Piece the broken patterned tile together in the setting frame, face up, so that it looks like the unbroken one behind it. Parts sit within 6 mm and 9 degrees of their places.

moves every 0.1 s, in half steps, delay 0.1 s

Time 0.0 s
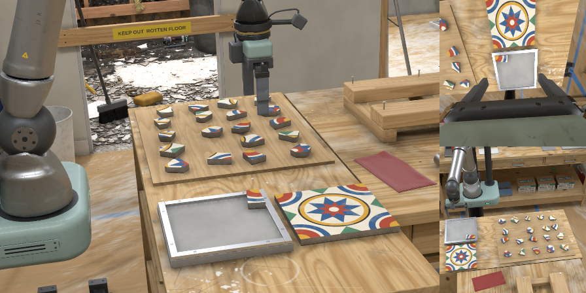C522 R512614585500600500517500402110e426531591

hold
R499502506500500502500
R498508516499500504500
R493518533499500508500
R489528553498500516500
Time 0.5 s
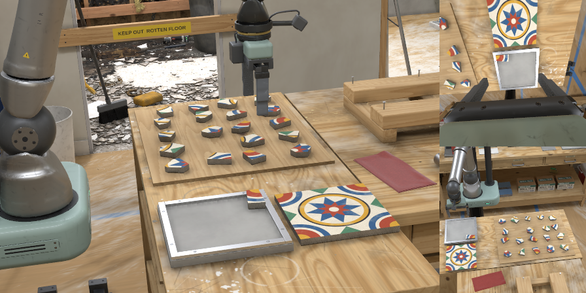C522 R512615587498600500517500402110e426531592

R486534569495500523500
R485540579494500527500
R486536573496500526500
R487530561497500522500
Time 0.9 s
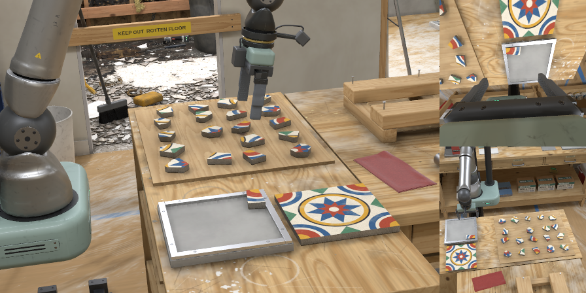C522 R509623603480598496517500401110e434534597

R492520543498500514500
R496514528499500508500
R498508514
R499502506
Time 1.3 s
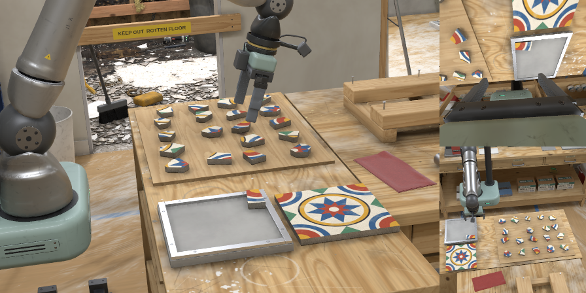C522 R507627611471596495517500401110e441538601

hold
hold
hold
B500501500
B500507500
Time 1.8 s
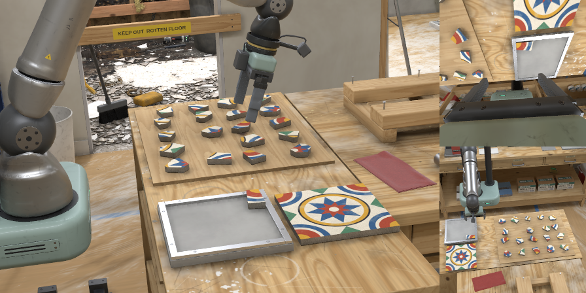C522 R507627612471595495517500401110e441538602

B500516500
B500528500
B500538500
B500547500
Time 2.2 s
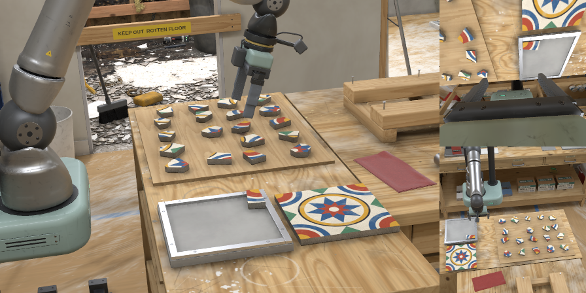C522 R506627618471596495517500401110e440538608

B500555500
B500560500
B499563500
B499565500
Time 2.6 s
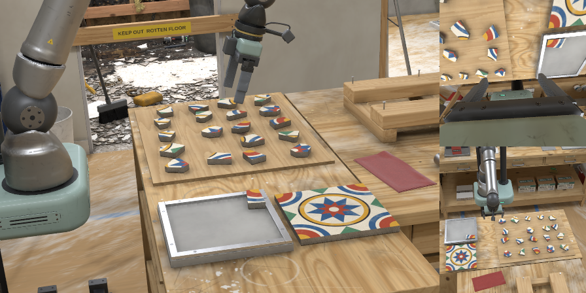C522 R501627645471596495517500401110e436538631

B500565500
B500562500
B500558500
B500552500
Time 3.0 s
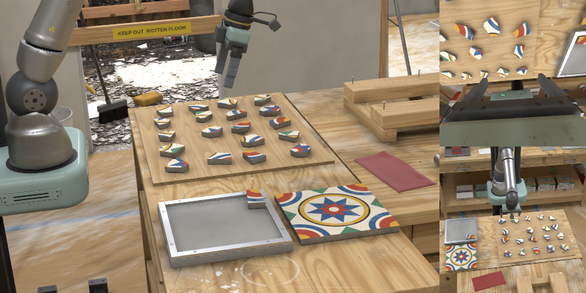C522 R496627673471596495517500401110e431538660

B500545500
B500536500
B500526500
B500515500
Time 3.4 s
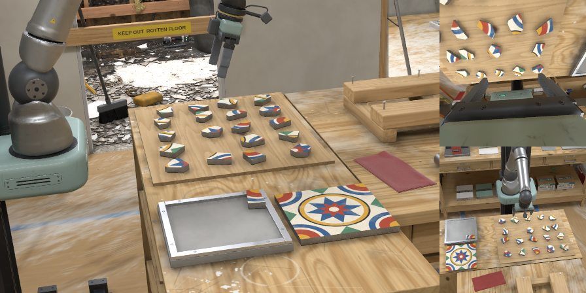C522 R493627692471596495517500402110e427538680

hold
hold
R513500506500500498500 B500500500
R530500518501500494500
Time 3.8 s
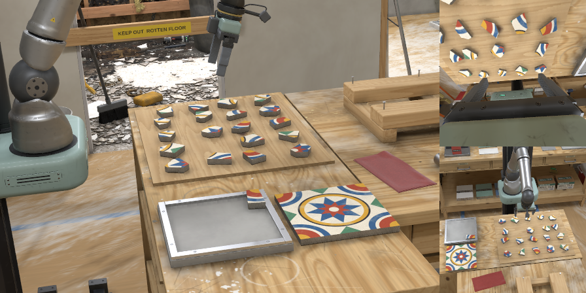C522 R493627693471596495517500401110e427538683

R554502534502500488500
R578502545503500480500
R595502556506500475500
R599502558506500473500
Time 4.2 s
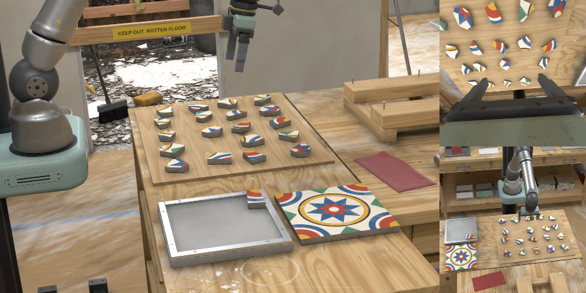C522 R504627700480598496517499401110e432541686

R588500551504500474500
R571500542503500480500
R548500529504500488500
R530502516501500494500
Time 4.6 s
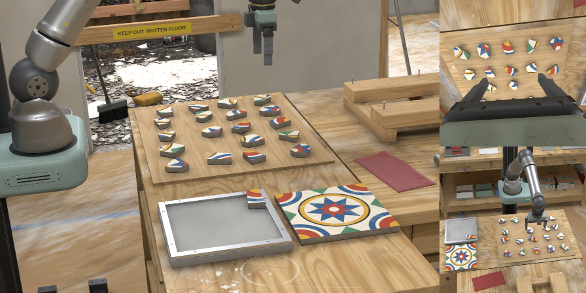C522 R523627712497600499517499401110e440547691

R513500508501500496500
hold
hold
hold
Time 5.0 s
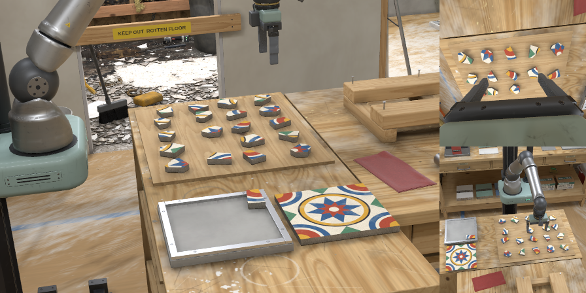C522 R527628714500600500517500401110e442549692

hold
R489500492500498500500
R472500484500496500460
R448500470500488500460
R425500459500480500466
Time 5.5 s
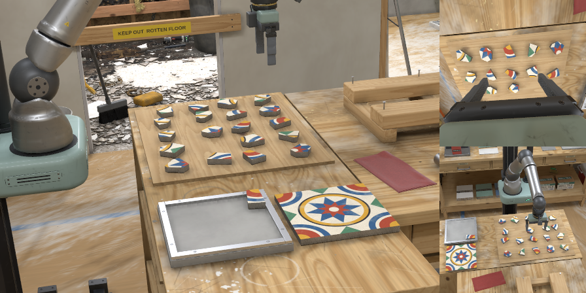C522 R524628712500600500518500402101e439547691

R408498449500474500500
R399498443500468500500
R395500443500466502500
R393500443500466502500
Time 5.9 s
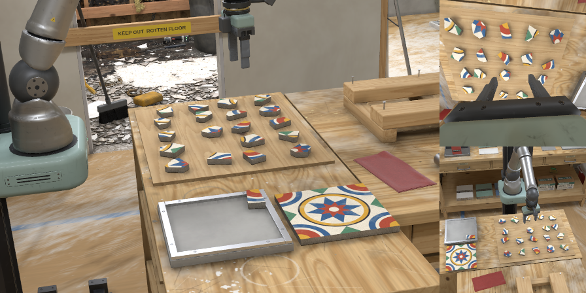C522 R505628702501600500537500407067e422536683

R393500443500466502500
R395504443498466500500
R401522446498466500500
R408542449500466502500
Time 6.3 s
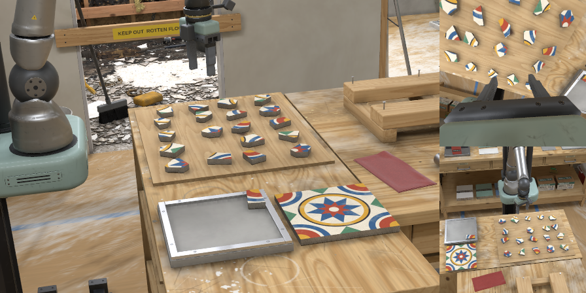C522 R481628689501600500560499420067e401528674

R427572459500466502500
R446596470500466502500
R466608481500468502500
R479606489500470500500
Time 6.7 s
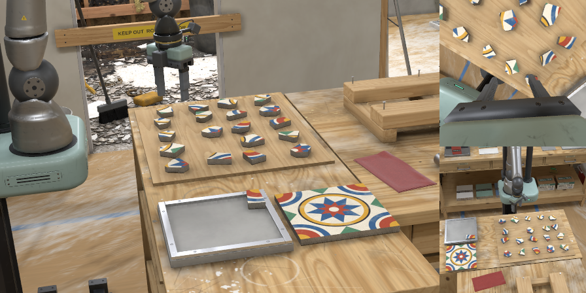C522 R465643680500600500579500439067e395527672

R489592494500474500500
R494574497500482500500
R496550497500492500500
R498528500
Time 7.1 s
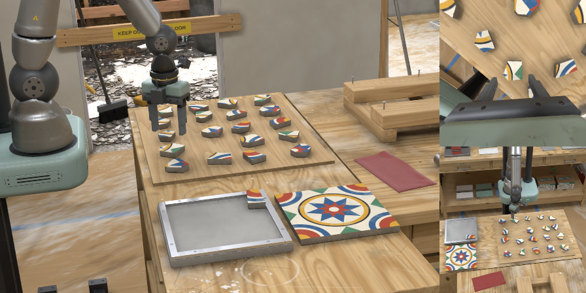C522 R462662678500600500589500454067e410531675

R500512500
hold
R500500500
hold
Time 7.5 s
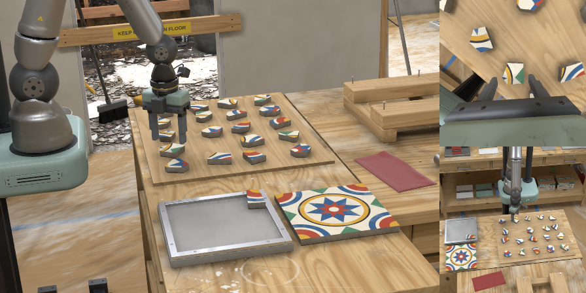C522 R461668678500600500590500456067e414532675

hold
R500510500
R502520500
R502526500
R500526500
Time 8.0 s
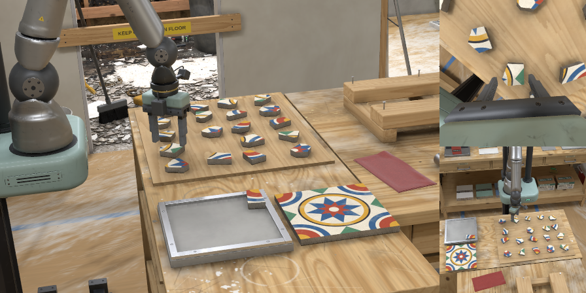C522 R461670678500600500590500456067e417533676

R500522500
R500514500
R500506500
hold
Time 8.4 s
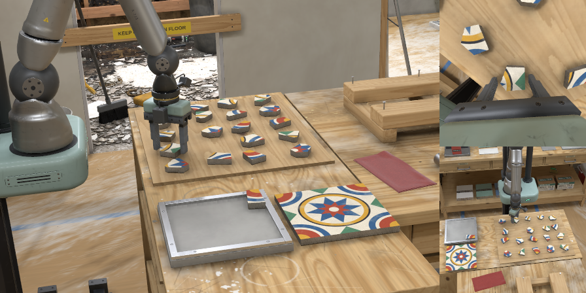C522 R462675678500600500590500456067e422535676

hold
R500500500500502500475
hold
hold
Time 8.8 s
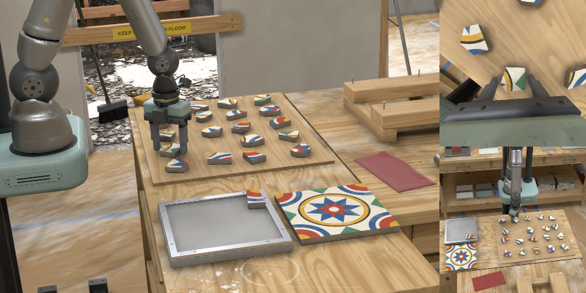C522 R461675678500600500589500455053e422535676

hold
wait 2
R500484500
R503468492500498500500
R519462462500494500500
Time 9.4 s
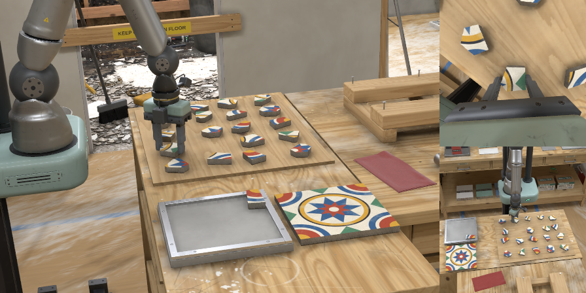C522 R462674678500600500589500455053e421534676

R538466429500490500500
R550478404500484500500
R556490391498480500500
R560496385498478500500
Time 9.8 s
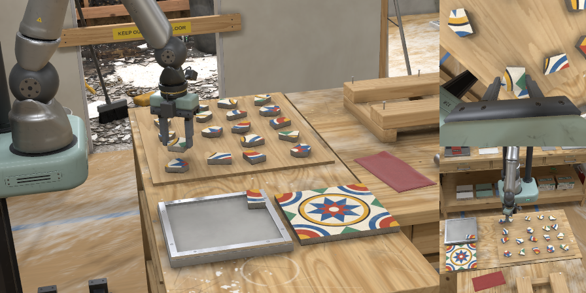C522 R469667664500600500593500463053e418533670

R560496385500476498500e542522459
R558496387500476498500e542524457
R558496387498476500500e541528449
R558496385498478500500
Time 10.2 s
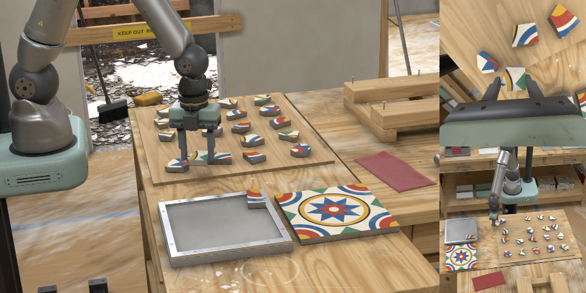C522 R482666639500600501598500480053e428538660

R558496387500478498500
R558496387500476498500
R558496387498476500500
R558496389498478500500
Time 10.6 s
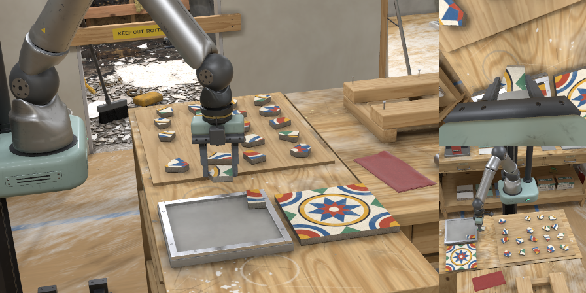C522 R493665617500600501600500495053e436546647

R555498393500480498500
R548500406500482498500
R541502425498486500500
R527506451
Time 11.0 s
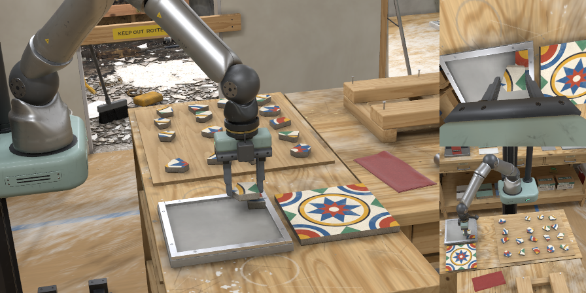C522 R507665590500600501599500513053e443557633

R516508472
R506504489500500498500
hold
R500500500
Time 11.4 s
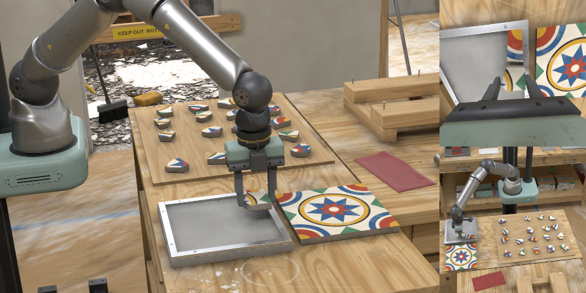C522 R511666582500600500599500516053e446563628

hold
hold
hold
R500506500
R502514500
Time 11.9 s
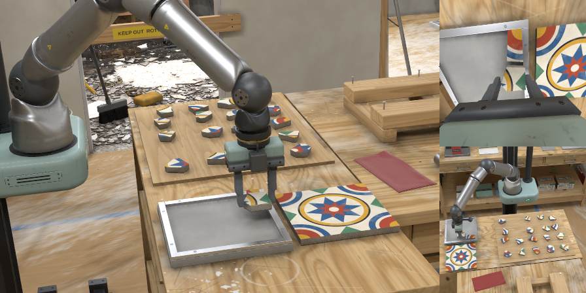C522 R511666582500600500599500516053e446563628

R502516500
R500514500
R498512502
R497510504
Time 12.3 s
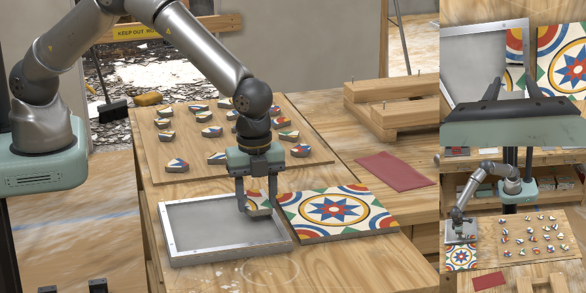C522 R511669582500600500599500516053e447565628

R498508502
R500508500
R502508500
R502508502
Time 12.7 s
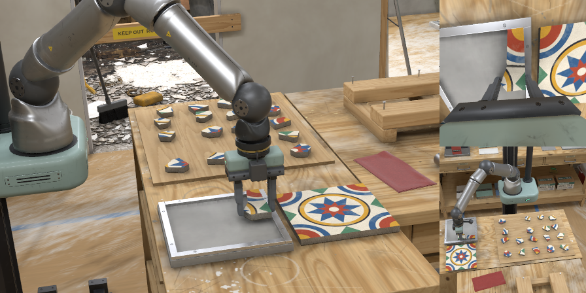C522 R511671583500600500599500516053e448565627

R502504502
hold
hold
R500500500500500500510
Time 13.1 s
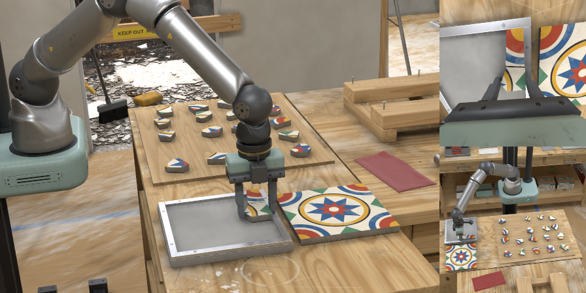C522 R511672583500600500599500516053e448566627

R500500500500500500505
hold
hold
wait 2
R500488500
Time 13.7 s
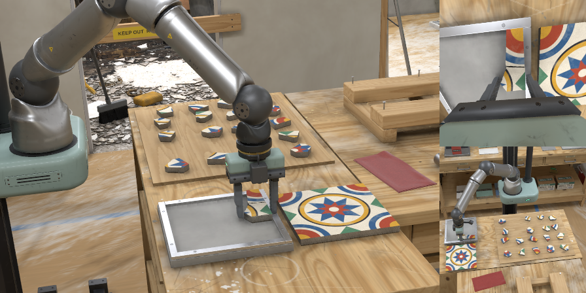C522 R511672583500600500599500516058e448566627

R499472506500500500507e496484516
R493464533500502500500
R489466567500508500500
R483476595500514500500
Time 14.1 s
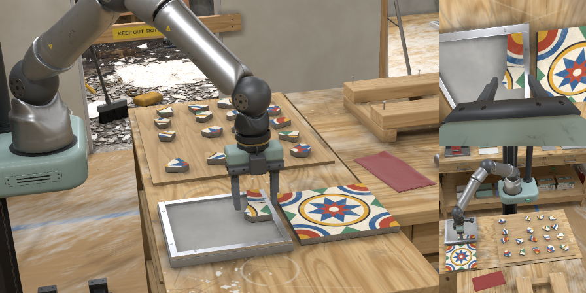C522 R511668584500600500599500516065e447562631

R478490612500518500500
R477498618500520500500
R477500618500522502500
R477500618500522502500
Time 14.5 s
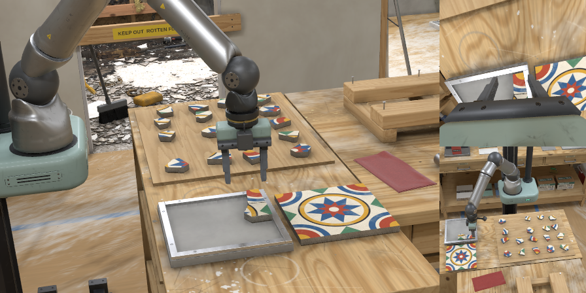C522 R506664609501600500600499503065e442551644

R477500618500520500500
R477500618502520500500
R477500618502520500500
R477500618500520500500
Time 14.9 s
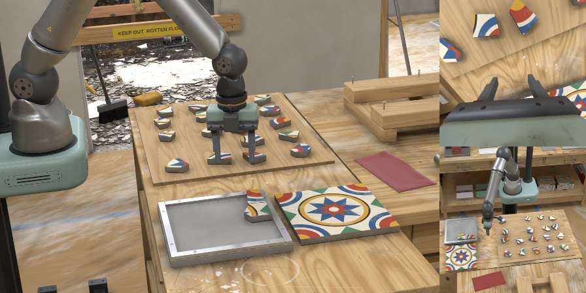C522 R501664632501600499599499488065e438544658

R477498618500520500500e483484562
R479500618502522502500e483488560
R479500618502522502500e482492554
R478500616500520500500e481492552
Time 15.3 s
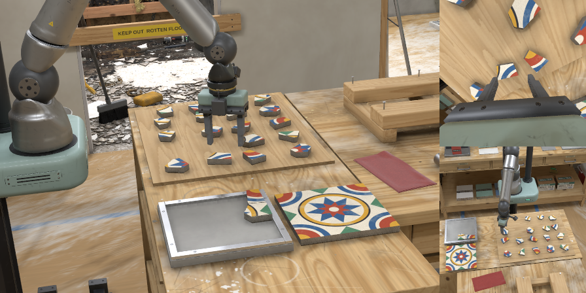C522 R496664662500600500596500471065e434540671

R478500616500520500500e483494552
R478502614500520500500
R479504610502520500500
R483508593502514500500
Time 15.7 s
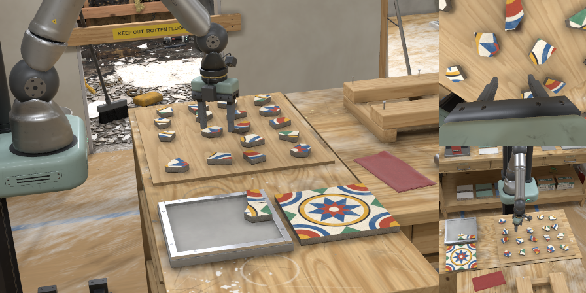C522 R491665688500600499590499456065e430539683

R488512573500510500500
R491514547
R495514523
R499508508
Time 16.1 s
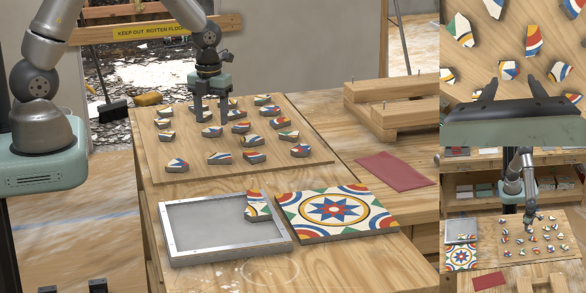C522 R488667704500600499586499449065e429540691

hold
hold
hold
hold
R500510502
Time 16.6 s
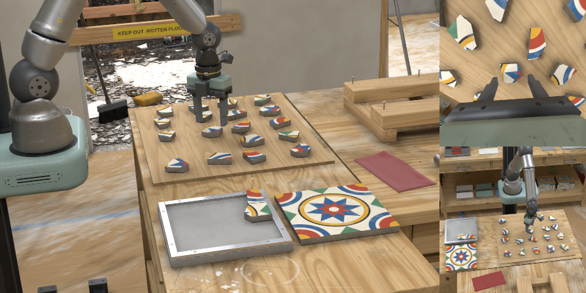C522 R488668706500600500586500449065e430541691

R500520502500502500500
R500526502
R500526502
R500522500
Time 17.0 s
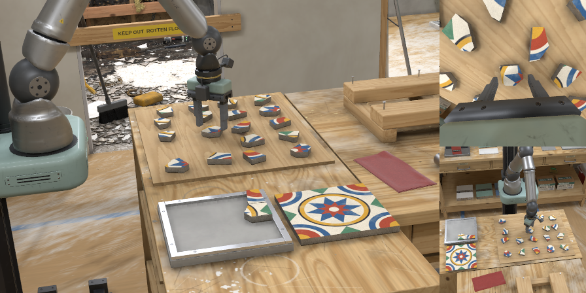C522 R488672706500600500585500448065e432543692

R500514500
R500506500
hold
hold
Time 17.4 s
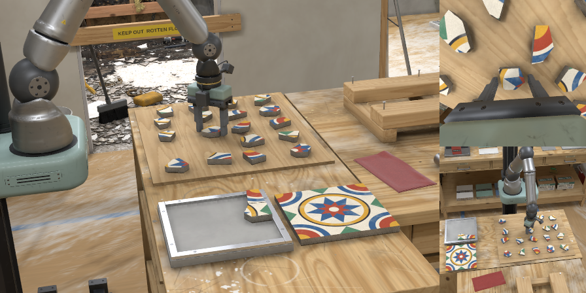C522 R488675706500600500585500448065e434544693

R500500500500500500474
hold
hold
hold
